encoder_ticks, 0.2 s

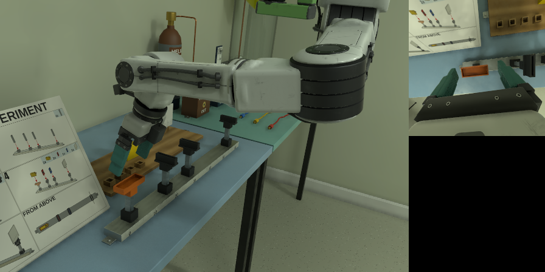R joints -102 84 99 109 -77 -64 167, 686 298 166, 34 2 -94, 6 -100 0, 91. Torso joints 470. Base. Camera 209 901 541, 41 -83 -37, -88 -47 8
893,3008,3180,3289,1171,1325,3944,91,470,0,0,2048

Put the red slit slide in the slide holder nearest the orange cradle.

938,3003,3157,3290,1193,1268,3844,51,469,0,0,2048
